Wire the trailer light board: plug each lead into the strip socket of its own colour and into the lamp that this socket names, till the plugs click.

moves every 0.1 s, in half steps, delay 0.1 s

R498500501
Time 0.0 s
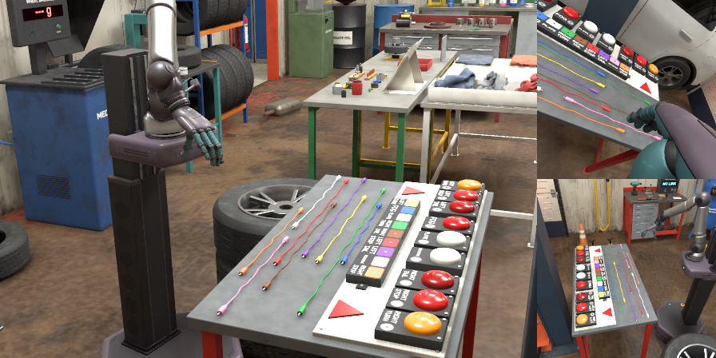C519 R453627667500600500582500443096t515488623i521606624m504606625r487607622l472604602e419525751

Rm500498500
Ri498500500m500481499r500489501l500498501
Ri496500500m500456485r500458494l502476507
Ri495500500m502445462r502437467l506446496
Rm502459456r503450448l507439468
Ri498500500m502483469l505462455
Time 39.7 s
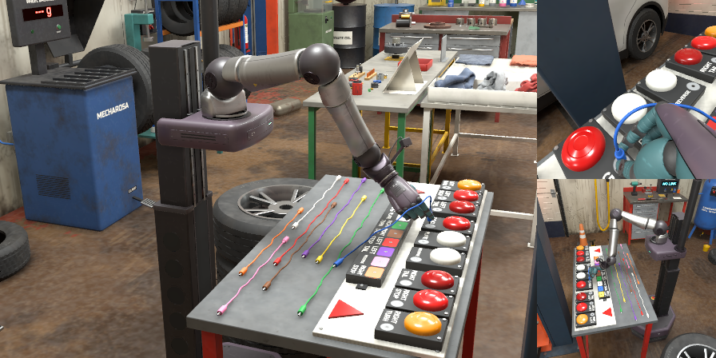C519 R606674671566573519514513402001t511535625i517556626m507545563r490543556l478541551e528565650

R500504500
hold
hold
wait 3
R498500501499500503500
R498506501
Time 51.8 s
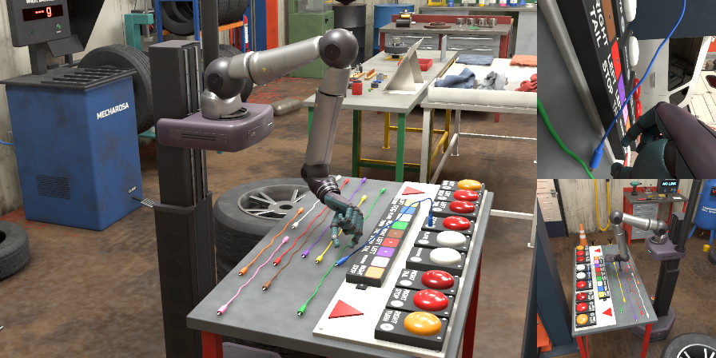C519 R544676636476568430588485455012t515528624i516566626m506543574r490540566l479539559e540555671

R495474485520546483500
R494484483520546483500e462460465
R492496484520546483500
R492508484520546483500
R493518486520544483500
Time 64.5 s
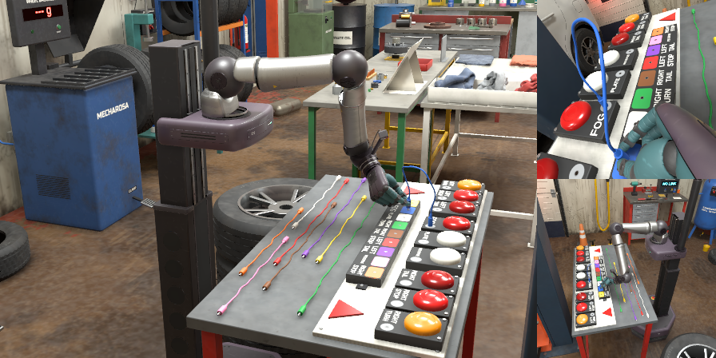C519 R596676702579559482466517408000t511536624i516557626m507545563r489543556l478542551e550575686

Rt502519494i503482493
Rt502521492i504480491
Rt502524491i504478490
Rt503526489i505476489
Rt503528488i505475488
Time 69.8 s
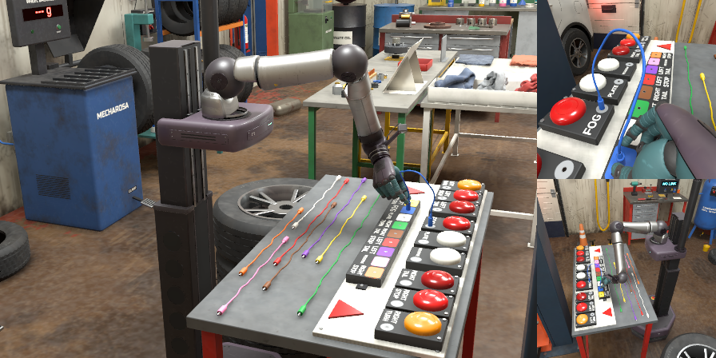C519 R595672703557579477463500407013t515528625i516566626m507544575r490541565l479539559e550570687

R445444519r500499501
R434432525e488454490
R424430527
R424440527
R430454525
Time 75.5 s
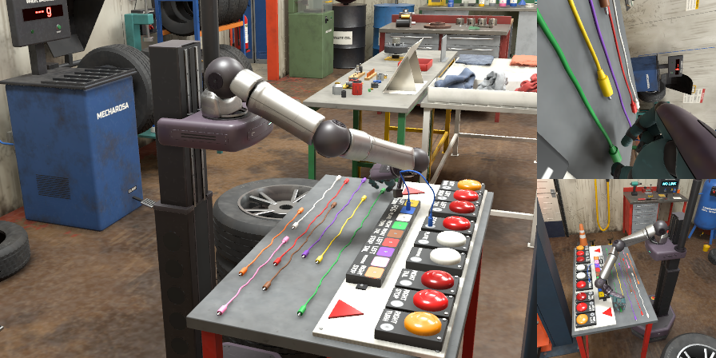C519 R589687763520572567410486541012t515528625i516566626m507544575r490540566l478539559e537619673

hold
Rt502499500
R497504499
Rt504499500
hold
Rt504502501i500496500
R497508499t503504501i500495500
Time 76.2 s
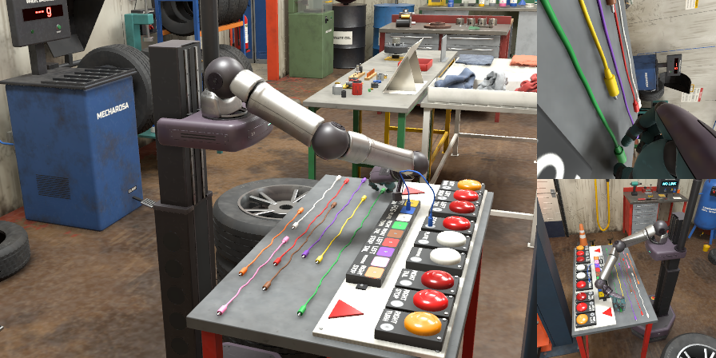C519 R589688762520571567410487541011t512529624i516566626m507544575r490540566l478539559e537620673

R496514500i500494500e505500509
R496514502t503506500i500494500e505498511
R496512502t505506500i501494500
Rt506506500i501493500
Rt505506500i501492499
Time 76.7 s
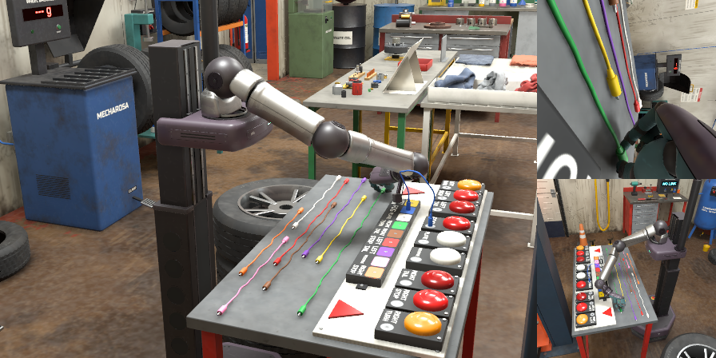C519 R589688762520571568410486541002t510535624i515560627m507544575r490540566l478539559e537619674

Rt506508498i502490497m500500499r500500499
Rt506517494i503481492m500500497r500500497l501500498
R496504502t507525489i505472486
R496494502m500500497r500500497l501500497
R498480501t506524490i505471487m500500497r500500497
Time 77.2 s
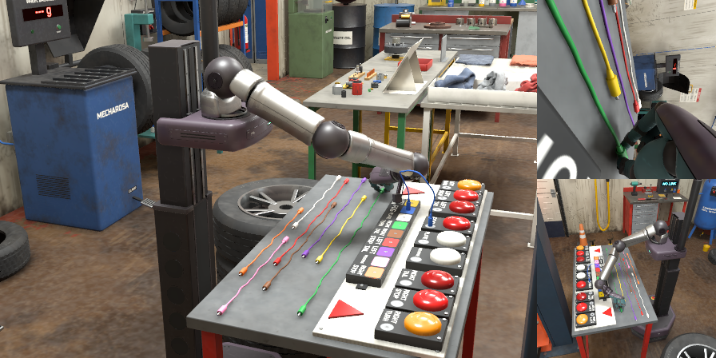C519 R589688763520571568410486541000t511538623i516558626m507544572r490540563l479539557e537619674

R497466499m500500497r500500497l501500498
R497458499t507522491i503474488m500500497r500500497l500500498
R496460497t509515495i501483493m500500497r500500497l500500498
R497472499t510511497i500488495m500500497l500500498
Rm500500497r500501497l500501498
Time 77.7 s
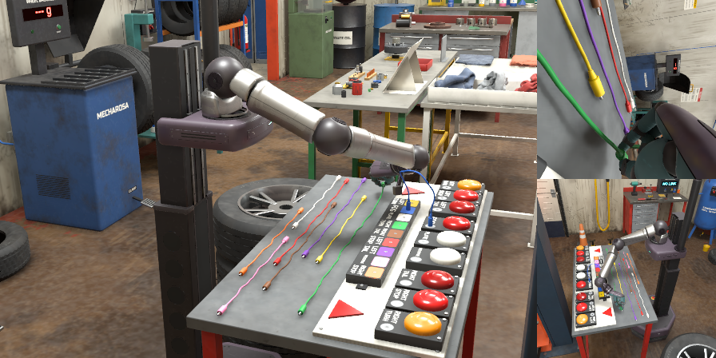C519 R589682763520571567410486541000t509536624i516556626m507544567r490540559l479539554e538616671

Ri502488496m500500497l500501498
Rt505514496m500500497
hold
Rt502514496m500501499r500501499l500501499
R496488493
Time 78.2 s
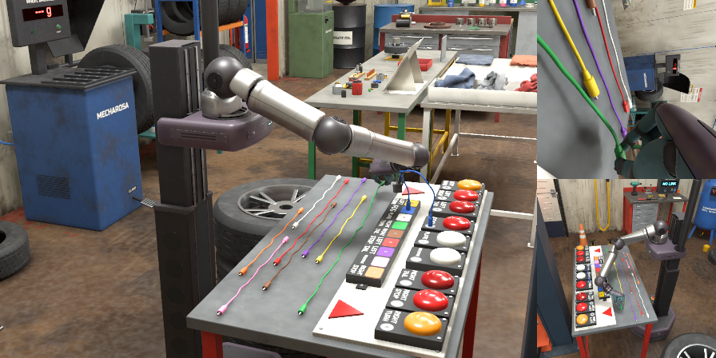C519 R589681763520571567410486541001t513535624i516557626m507545563r490541557l478541552e538615671

R495464482
R493436465r499502499
R489412447497498499500
R484404434494492496500
R484410429484482490500
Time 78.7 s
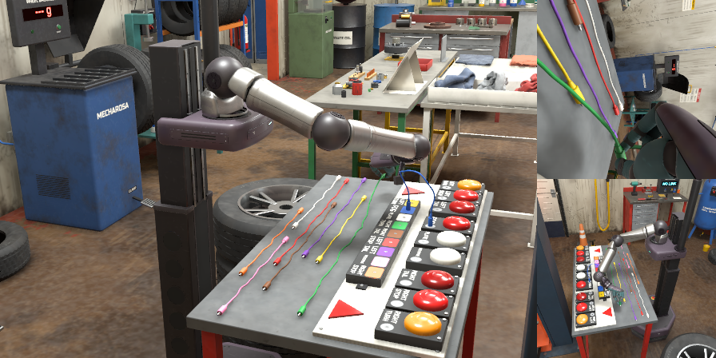C519 R588670756520572566410487541001t513535624i516557626m507545563r490543556l478542551e536609663

R482422430477474485500t502513496
R482432430470468481500t501513496i502486495
R482440429468466481500
R480446425468464481500
R479452423466464482500t503514496i502485495
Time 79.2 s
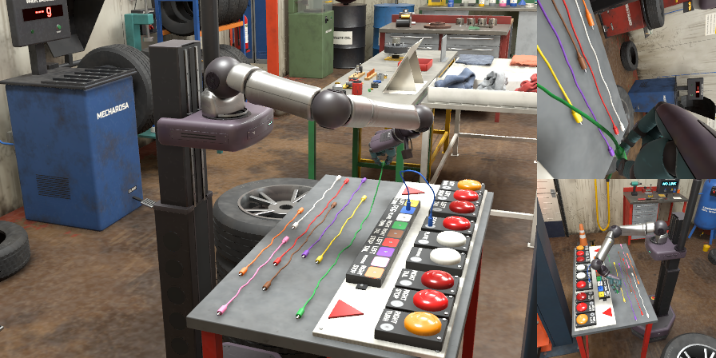C519 R584656741517581556403505522001t510536624i516557626m507545563r490543556l478542551e536591657

R478456421466464482500
R478460421467466479500
R477464420467466479500i502487495
R477468420467466479500t504514496
R477472420468466481500
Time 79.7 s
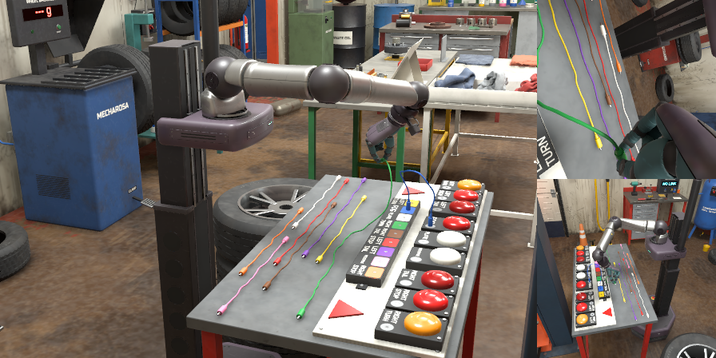C519 R580649725518590540402521495001t510535624i516556626m507545563r490543556l478542551e533575653

R480474421468466481500
R478478421466466482500
R481480422465464480500
R480482425467464479500
R482484429468466481500
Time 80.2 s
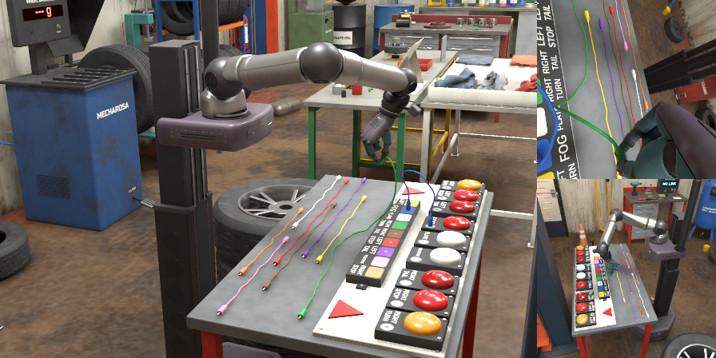C519 R577645708523594523411530466001t510535624i516556626m507545563r490543556l478542551e528562651

R482486430468466481500
R484488434468466481500e475456495
R488488437467466479500e476458497
R490490440467466479500
R491490446467466479500
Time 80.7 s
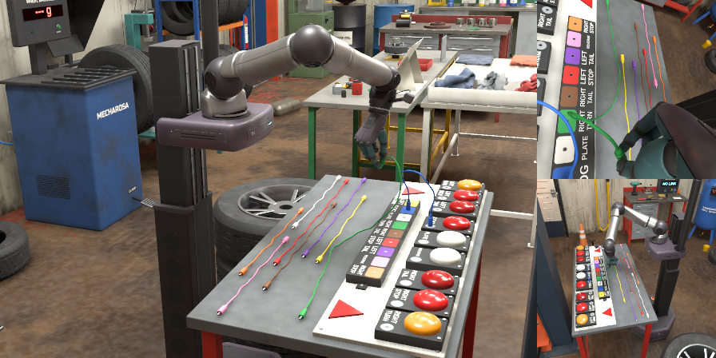C519 R575643695532594509426531440001t510535624i516556626m507545563r490543556l478542551e523552650

R492492450467466479500
R494496454468466481500
R496500457468466481500
R498504461468466481500
R498510465467466479500
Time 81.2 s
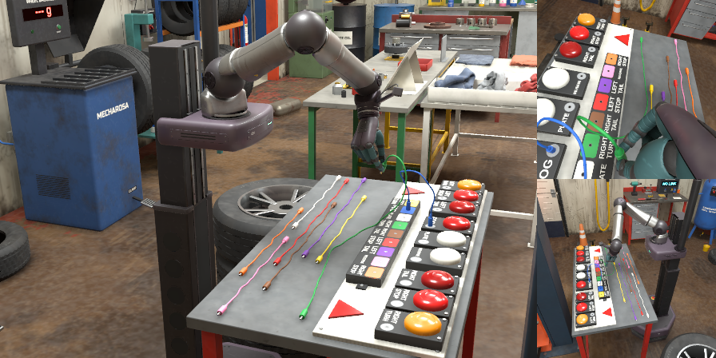C519 R575642685545589497447524418001t510535624i516556626m507545563r490543556l478542551e520545651

R500514469467464479500
R502522472467464479500e515506512
R503530476467466479500
R504538478467466479500t505515495
R505546479467466479500t505514496
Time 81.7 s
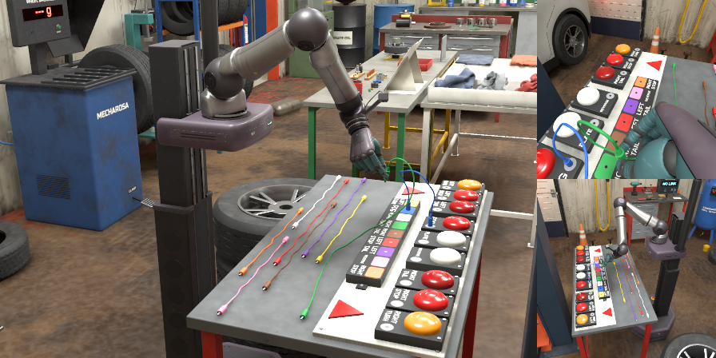C519 R576647679559580490471509405001t510535624i516556626m507545563r490543556l478542551e523546654

R507560483470468481500
R509582487477474485500t505516495i503485494
R510596488484482490500
R509598491t504514496i502488496e542592508
R508588494t505516495i502486495e531582504
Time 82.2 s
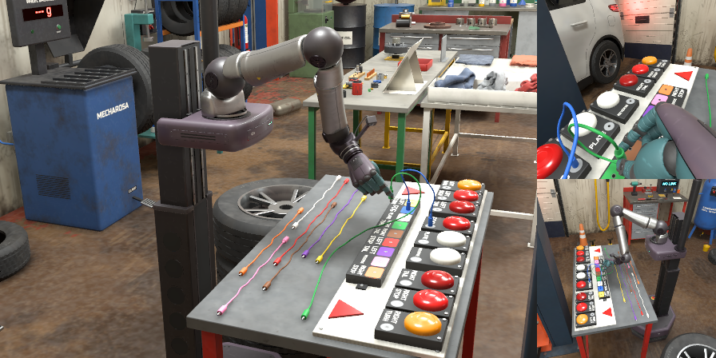C519 R579662675568573489488496401000t510535624i517556626m507545563r490543556l478542551e532560657

R504568495t505519493i502483493e520568503
R502546499499500498500t504513496i501487495
R499524498
Rt505513496
R497502499
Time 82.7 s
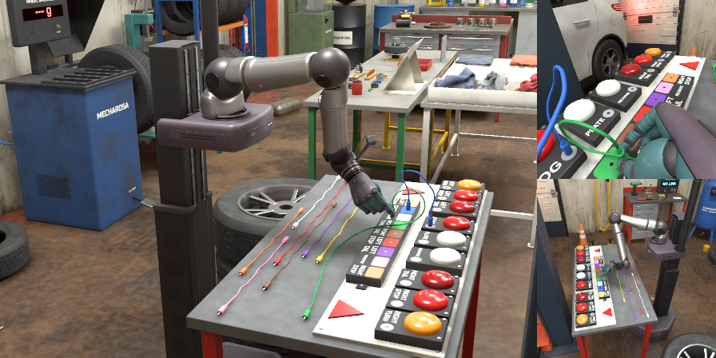C519 R580672675568572488489495401000t510536624i516557626m507545563r490543556l478542551e535569657

hold
hold
hold
hold
R505500497506500499500
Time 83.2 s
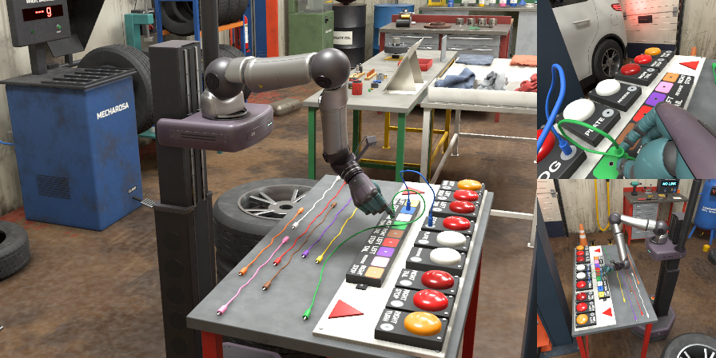C519 R580672675568572488488495401000t510536624i516557626m507545563r490543556l478542551e535569657

R513502495513500498500
R521504492519500497500
R525506492521500496500
R521506494519500497500
R517508494515500499500
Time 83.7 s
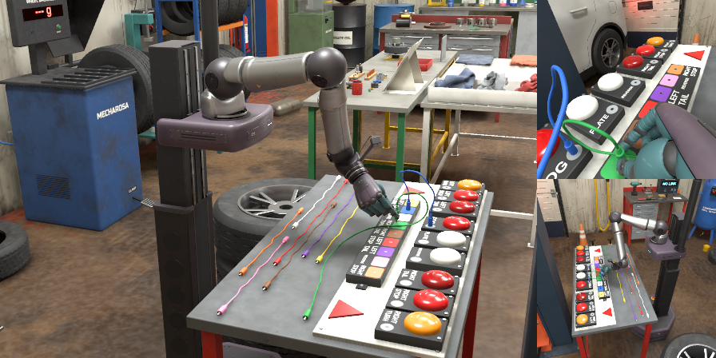C519 R584673674570572496488506401000t510536624i516557626m507545563r490543556l478542551e532568654

R509508495511500499500
R504506498
hold
hold
hold
R497500499
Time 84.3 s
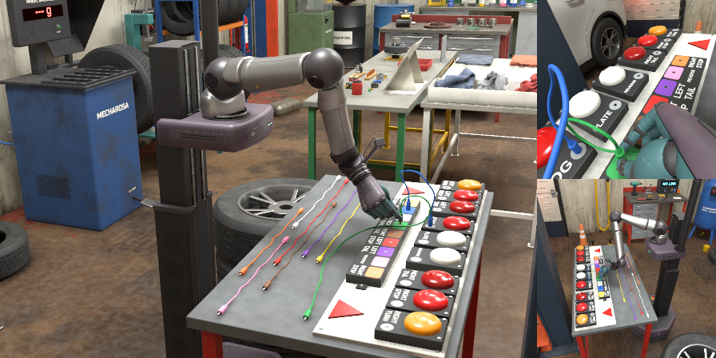C519 R585675674570572499488510401000t510536624i516557626m507545563r490543556l478542551e531568652

R497502499
R497508499
R497514499498500501500
R496516502494500501500
R496514502489500501500
R496512502t503516495i503485495
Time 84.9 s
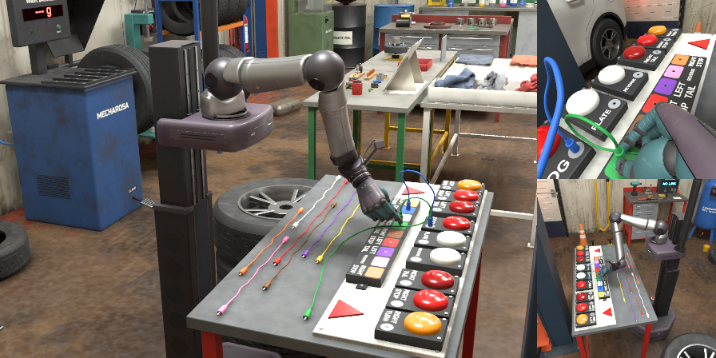C519 R585677674570572497488508401001t512535624i516557626m507545563r490543556l478542551e532570653

R496508502494500501500t502519493i503482493
R498506501t502522492i504480492
Rt502524490i504478490
Rt502526489i501476488
Rt505526489i496478489
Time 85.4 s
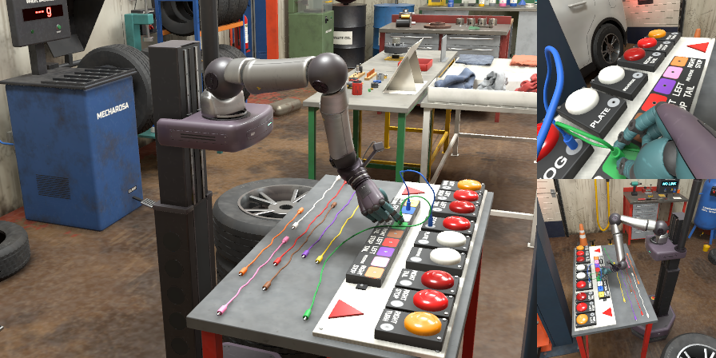C519 R585677674569572496488505401000t508537623i518555626m507545563r490543556l478542551e534571655

Rt509525490
Rt511525490
hold
hold
hold
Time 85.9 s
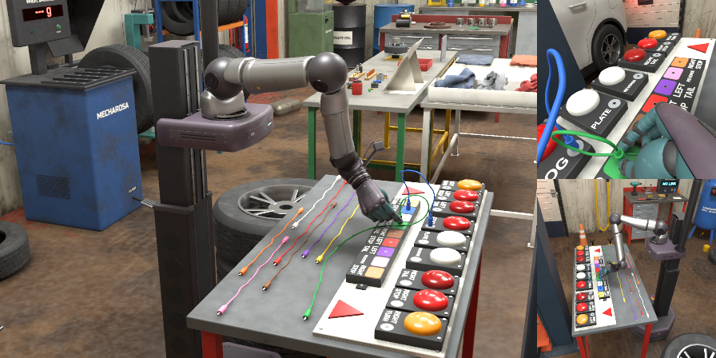C519 R585677674569572496488505401000t508537623i518555625m507545563r490543556l478542551e533571655

R499504498498500505500t506516495i501486494
R499502498495500512500t501503499i500497499
R500500500493500517500t500498500i500502500
R500496500494500519500t500497500i501504500
R500480500496500513500t501493500i499508500m500500502r500499501l500499501
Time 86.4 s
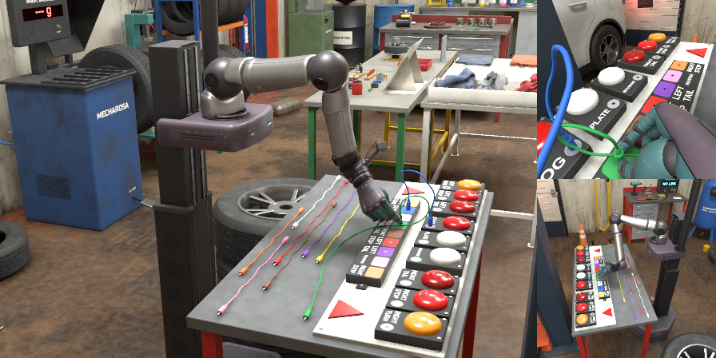C519 R585677674564577494488502401002t508534624i518557626m507545563r490543556l478542551e534570656

R500464500t504491500i498510499m500499505r500499502
R497466499t506494501i498507500m500498507r500498506l501498505
R497478499t505498500m500499507r500499504l501499504
Rt503501500m500500505r500497504l501498504
Rr500498503l501500504
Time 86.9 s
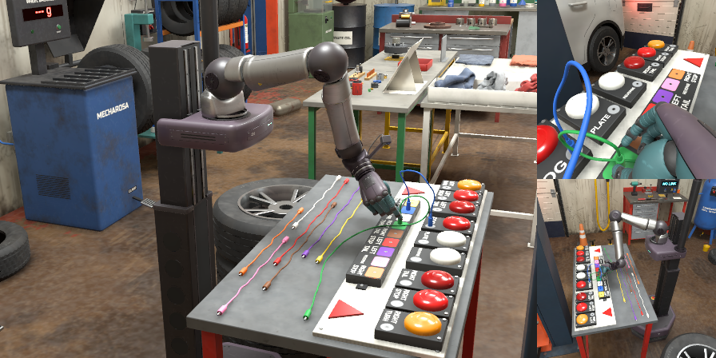C519 R585673674561579493488500401013t514527624i516566626m507544572r490540561l478539556e534565656

Rm499500502r500499503
hold
R498498501t501504501i500495500m500500502r500501503l500500501
R498498505m500500501l500500501
Rt501504500i500495500
R498498505t500506500i500494500
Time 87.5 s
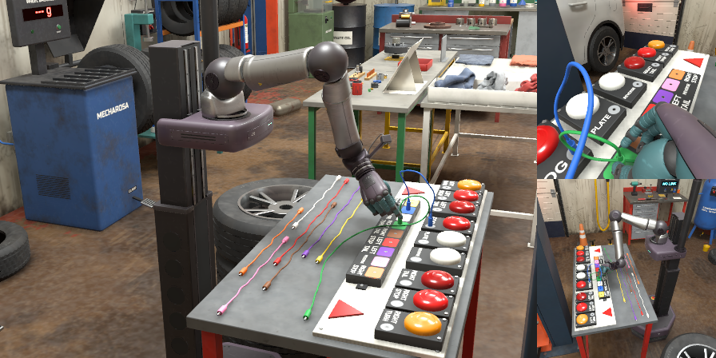C519 R585673674562578493488500401007t515531625i516562626m506544574r490540566l479539559e534565657

Rt500506500i500494500
Ri501494500
Rt500506500i501494500
Rt500504499i501496499
R497500499t500508497i501492497m500500498r500500498l500500498
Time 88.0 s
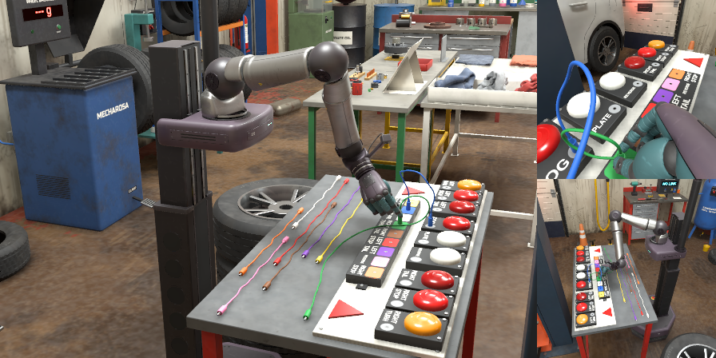C519 R585672675562578493488500401000t515536625i516556627m506544574r490540566l479539560e534565657

R498502496t501511495i502489495m500500497r500500497
R495504496498500501500t501508497i501492497m500500497r500500497l501500497
R496508497496500500500m500500497r500500497
R497512499494500501500m500500497r500500497l501501498
R499516503494500501500t500509497i501492497m500500497r500500497l500500498
